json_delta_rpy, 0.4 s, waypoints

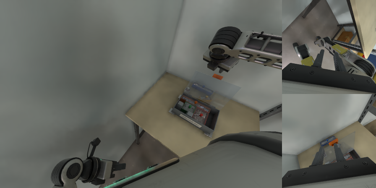R 370 -500 1066, 19 -65 -74, -97 -26 -1, 32. L 163 60 816, -9 -56 -82, -37 -75 55, 32. Base. Head -18 50. Camera 113 -24 1340, 61 -20 -77, -31 -95 0

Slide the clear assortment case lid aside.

{"right": {"position": {"x": 34.6, "y": -65.3, "z": -40.4}, "rotation": {"roll": 6.6, "pitch": 2.4, "yaw": -8.4}}, "left": {"position": {"x": 0.0, "y": -0.1, "z": 0.0}}, "base": {"forward": -0.1, "left": 0.0, "turn_left": 0.0}}
